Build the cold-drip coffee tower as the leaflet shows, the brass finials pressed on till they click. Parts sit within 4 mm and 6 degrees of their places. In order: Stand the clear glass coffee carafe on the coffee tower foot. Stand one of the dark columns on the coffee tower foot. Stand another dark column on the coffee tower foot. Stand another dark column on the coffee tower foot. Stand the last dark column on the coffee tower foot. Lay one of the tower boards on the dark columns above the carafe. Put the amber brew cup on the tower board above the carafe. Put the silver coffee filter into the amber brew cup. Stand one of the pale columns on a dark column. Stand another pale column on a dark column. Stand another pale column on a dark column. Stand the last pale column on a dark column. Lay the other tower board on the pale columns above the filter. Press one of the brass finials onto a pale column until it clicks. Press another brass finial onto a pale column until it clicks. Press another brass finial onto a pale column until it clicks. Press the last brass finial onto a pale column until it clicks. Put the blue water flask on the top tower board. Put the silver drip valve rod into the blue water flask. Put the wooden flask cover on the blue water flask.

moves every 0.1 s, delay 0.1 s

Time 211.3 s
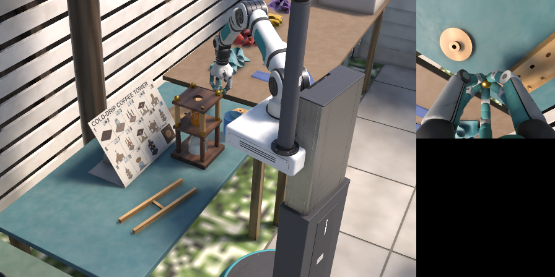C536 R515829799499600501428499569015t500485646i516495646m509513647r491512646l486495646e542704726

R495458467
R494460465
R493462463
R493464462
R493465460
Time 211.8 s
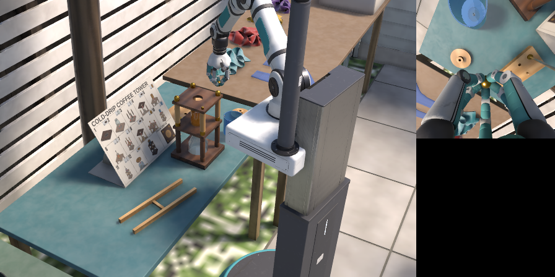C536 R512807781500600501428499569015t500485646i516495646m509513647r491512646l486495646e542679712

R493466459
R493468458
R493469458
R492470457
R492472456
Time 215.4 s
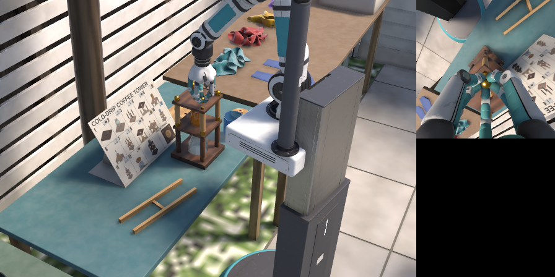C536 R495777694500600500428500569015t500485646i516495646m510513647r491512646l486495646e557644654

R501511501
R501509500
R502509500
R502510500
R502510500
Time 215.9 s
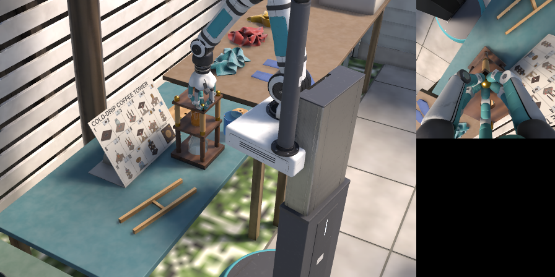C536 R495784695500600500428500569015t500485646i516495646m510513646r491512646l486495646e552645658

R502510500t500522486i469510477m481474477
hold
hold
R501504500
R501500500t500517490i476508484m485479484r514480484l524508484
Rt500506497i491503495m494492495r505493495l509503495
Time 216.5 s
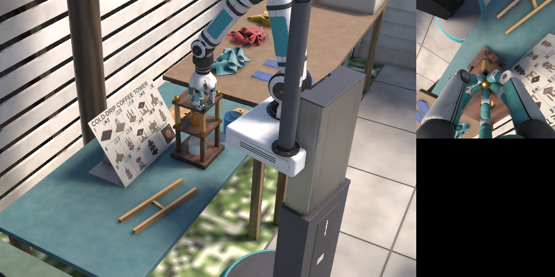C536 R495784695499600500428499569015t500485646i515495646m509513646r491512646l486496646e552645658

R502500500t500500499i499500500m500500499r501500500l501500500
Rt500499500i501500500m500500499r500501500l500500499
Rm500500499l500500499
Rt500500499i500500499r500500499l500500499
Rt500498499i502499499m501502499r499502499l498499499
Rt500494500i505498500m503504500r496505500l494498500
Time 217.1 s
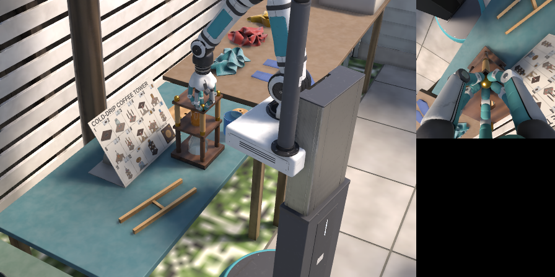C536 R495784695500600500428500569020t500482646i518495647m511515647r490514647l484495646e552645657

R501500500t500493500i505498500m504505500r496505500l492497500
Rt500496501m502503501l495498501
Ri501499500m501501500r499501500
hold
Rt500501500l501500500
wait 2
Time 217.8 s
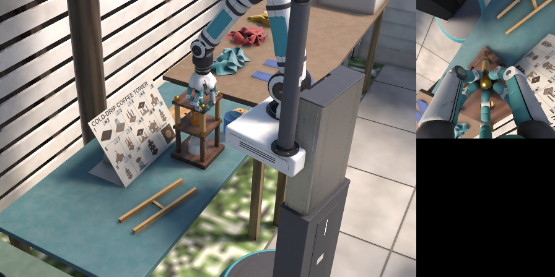C536 R495784695500600500428500569031t500476647i523492646m514519646r486519646l477492647e552645658

R501491501
R502482501t500498500i502500500m501502500r499502500l498500500
R504475505t500494500i505499500m503504500r497504500l494499500
R508471510t500491500i508497500m505507500r495507500l491498500
R513475519t500489500i510497500m506508500r494509500l490497500
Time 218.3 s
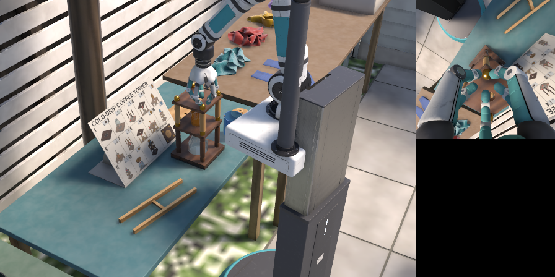C536 R496776696500600500428500569038t500473646i525492646m516522646r484522646l474492646e557644655

R517483526t500489500i511496500m507509500r493509500l489496500
R519489530t500489500i511496500m507510500r493510500l489496500
R520493532t500489500i511496500m507510500r493509500l489496500
R520496532t500489500i511496500m507510500r493509500l489496500
R520499532t500489500i511497500m507509500r493509500l489496500
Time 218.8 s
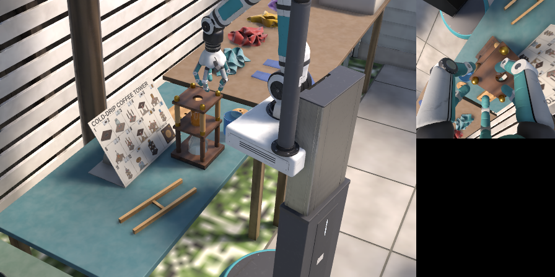C536 R505769711499600500428500569072t500455647i541486646m526536646r474535646l458486646e562643653

R521501532t500490500i511497500m507509500r493510500l489496500
R521503531t500490500i511497500m507509500r493510500l489496500
R520505531t500491500i510497500m506509500r494509500l490497500
R520508531m504506500
R519510530
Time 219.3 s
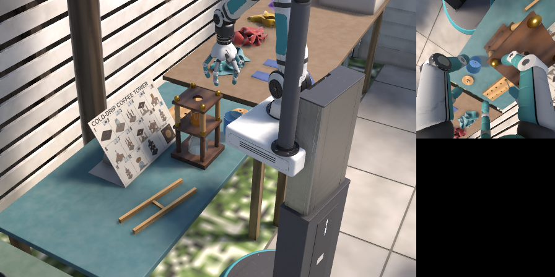C536 R516770729499600500428500569105t500439647i557482647m536549646r464549646l442481647e560644660

R519513529
R518516528t500499500
R517519526
R515524522
R512528518
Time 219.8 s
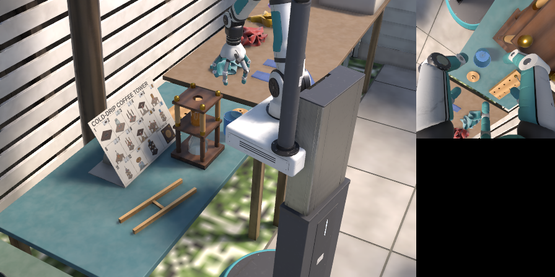C536 R526780744499600500428500569110t500437647i559481647m537551646r463551646l441481646e557648674

R508532511
R505534505
R502536501
R501536500
R501536499
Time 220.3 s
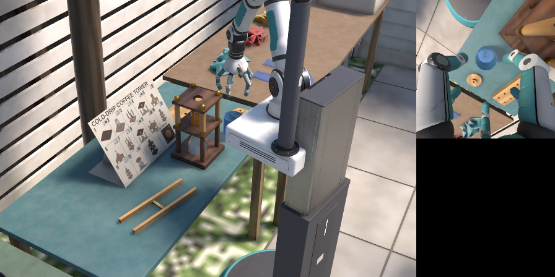C536 R529799749500600500428500569110t500437647i559481647m537551646r463551646l441481646e553655689

R501536499
R501536499
R501535499
R501532499
R501527499
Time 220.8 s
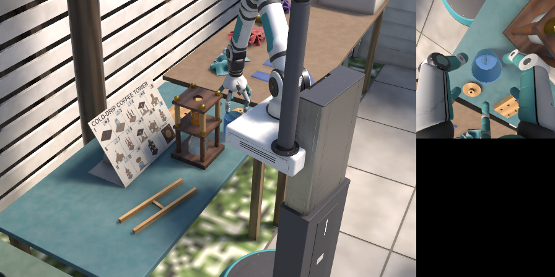C536 R529819749500600500428500569110t500437647i559481647m537551646r463551646l441481646e548666702

R501519499
R501511499
R501504499
hold
hold
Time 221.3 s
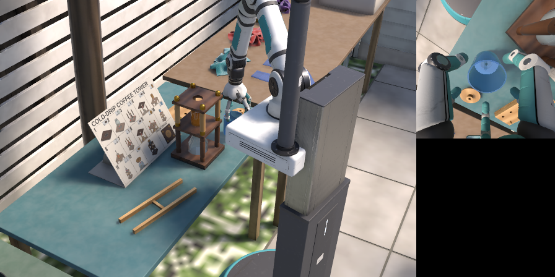C536 R529827749500600500428500569110t500437647i559481647m537551646r463551646l441481646e545672708

hold
hold
R500499499
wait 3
R500505499
R499510498
R499514498
R500514499
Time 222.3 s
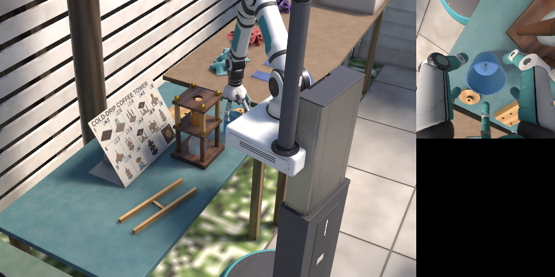C536 R528829748500600500428500569110t500437647i559481647m537551646r463551646l441481646e544674709

R500511499
R500507500
hold
hold
hold
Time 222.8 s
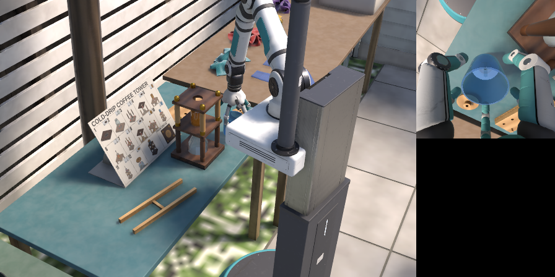C536 R528835748500600500428500569110t500437647i559481647m537551646r463551646l441481646e543678712

R501499499
Rt500502500i498500500m499498500r501498500l502501500
Rt500505500i495502500m497495500r503495500l505502500
Rt500509500i492503500m495493500r505492500l508503500
Rt500510500i490503500m494491500r506491500l510503500
Rt500511500i489503500m493491500r507491500l511503500
Rt500511500i489503500m493491500r507491500l511503500
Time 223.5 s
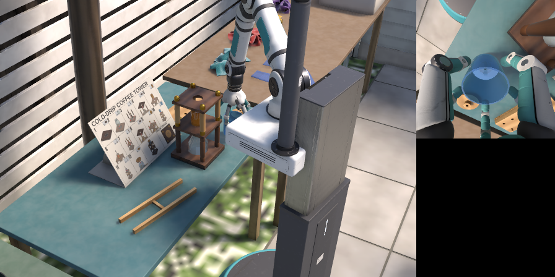C536 R528835748500600500428500569093t500446647i552483647m532544646r468544646l448483646e543678712

Rt500502500i496501500m498497500r502497500l503501500
Rt500505498i492503498m495493498r505493498l508503498
Rt500511497i485505496m490487496r510487496l515505496
Rt500513497i482506495m489484495r512485495l518506495
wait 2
R501491500
R501482500
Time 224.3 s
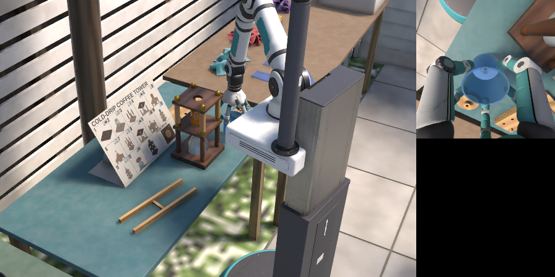C536 R528835748500600500428500569080t500452646i545485646m528539646r472539646l455485646e543678712

R501469499
R501458498
R500451499
R500449499
R499448499
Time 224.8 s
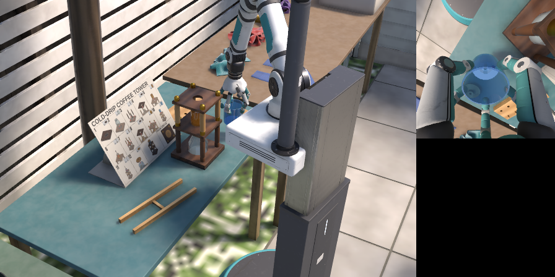C536 R528817748500600500428499569080t500452646i545485646m529539646r472539646l455485646e547666701

R499449498
R497449497
R495449495
R493449493
R491450491
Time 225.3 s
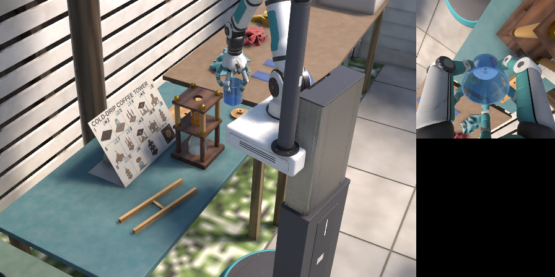C536 R527789747500600500428499569080t500452646i545485646m529539646r472539646l455485646e554652682

R487452488
R484454485i483507495r510485495
R480457482
R476461479
R472468475
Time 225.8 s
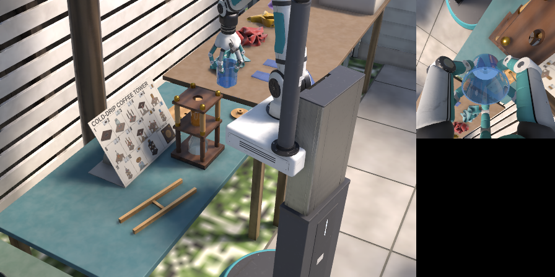C536 R518763739500600501428500569080t500452646i545485646m528539646r472539646l455485646e560645664

R469474472
R466483469
R465492468
R467503470499500500500
R471512474
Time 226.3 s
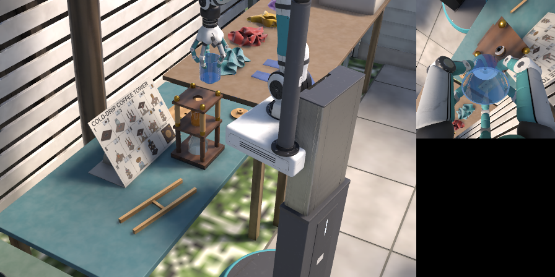C536 R500751724500600501428500569080t500452646i545485646m528539646r472538646l455485646e561644655

R480519482
R490521490
R497516496
R500509499
R502504500
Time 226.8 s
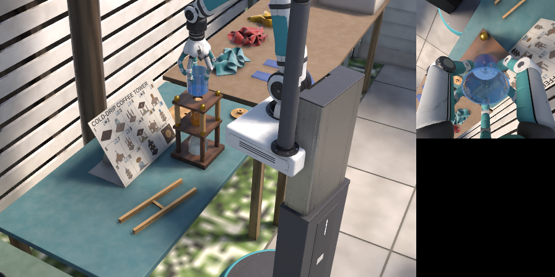C536 R490761715501600500428501569080t500452646i545485646m528539646r472538646l455485646e555645658

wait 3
R501498500
hold
R502498501
hold
hold
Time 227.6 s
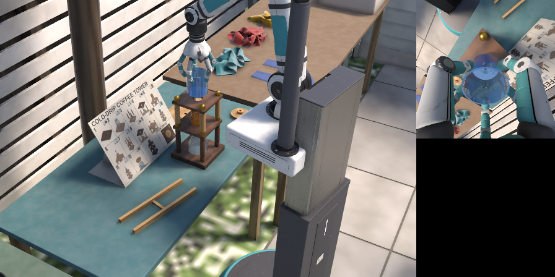C536 R490762715500600500428500569080t500452646i545485646m528539646r472538646l455485646e555645659

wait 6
R502499500
hold
hold
hold
R502499499
R502501499
R501503499
R501504500
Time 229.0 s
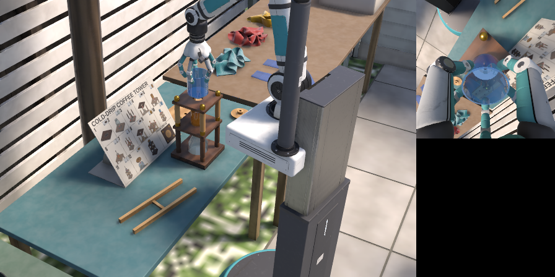C536 R490763715500600500428500569080t500452646i545485646m528539646r472538646l455485646e555645659

R501504500
R502504500
R502504500
R502504500
R502504500
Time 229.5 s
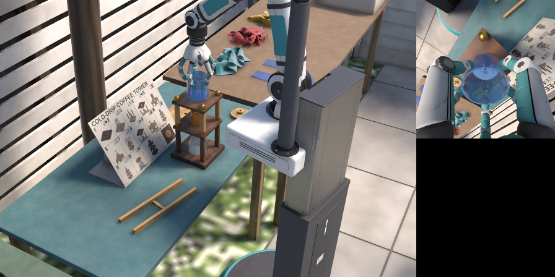C536 R490766715500600500428500569080t500452646i545485646m528539646r472538646l455485646e553645660

R502504500
R502504500
R502504500
Rr511486496
hold
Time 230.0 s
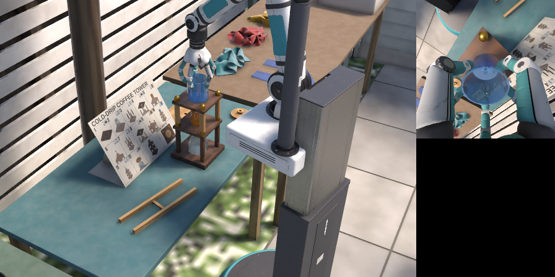C536 R490769715500600500428500569079t500452646i545485646m528539646r472538646l455485646e552646661

hold
R501500500t500507499i491504498m494492498r506492498l510503498
Rt500501500i499500500m499499500r501499500l501500500
Rt500499500i501500500m500501500r500501500l499500500
hold
Rt500499500m501500500r500501500
Ri501500500m501501500r499501500l499500500
Rt500496500i504499500m503503500r497503500l496499500
Rt500494500i507498500m504505500r496505500l493498500
Ri505498500m503504500r497504500l495498500
Ri503499500l497499500
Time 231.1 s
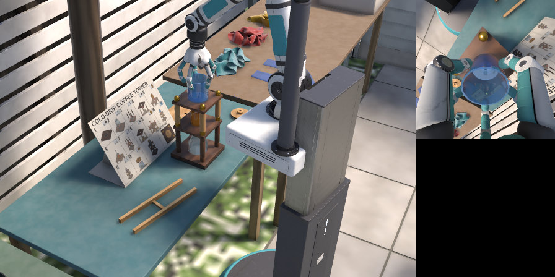C536 R490769715500600500428500569090t500447647i550483646m532543646r468543646l449483646e552646661

hold
hold
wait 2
R502491500
R502481500
R500469502
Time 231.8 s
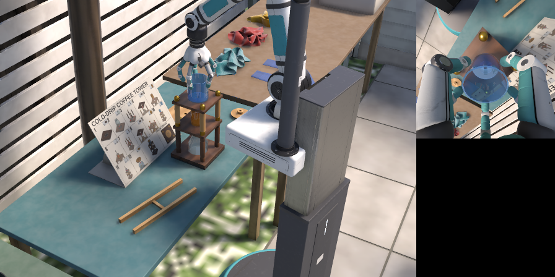C536 R490766715500600500428500569095t500444647i553483646m533545646r467545646l447483646e553646661

R498463507t500502500i498501500m499499500r501499500l502501500
R494468520t500505500i495502500m497496500r503496500l505502500
R488480533t500508500i492503500m495493500r505493500l508503500
R484497542t500510500i490503500m493491500r507492500l510503500
R482510546t500511500i489503500m493491500r507491500l511503500
